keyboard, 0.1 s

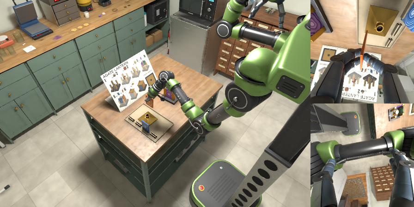R 512 473 948, 0 100 0, -66 0 76, 126, tips 0 -75 146, 12 74 147, -12 74 147. L -63 989 940, -26 90 35, -68 9 -73, 0, tips 0 9 144, 12 -6 146, -12 -7 146. Base. Camera 2025, -2 74 67, 100 3 0

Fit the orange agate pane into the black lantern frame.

L> d16 r6 w18
